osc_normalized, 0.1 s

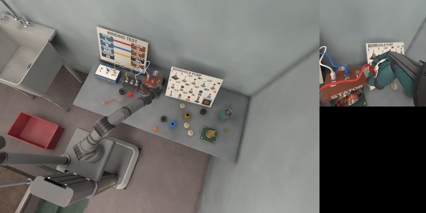R 640 -245 240, 48 33 -81, 68 -73 11, 2, tips 14 28 90, 18 48 92, 6 38 53. Base. Camera 127 -429 1416, 30 9 -95, 34 -94 2

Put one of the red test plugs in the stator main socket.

[0.100, -0.004, -0.002, 0.094, -0.051, -0.011, 0.99, 0.000, 0.000, 0.000, 0.000, 0.000, 0.000, 0.000, 0.000, 0.000, 0.000, 0.000, 0.000]
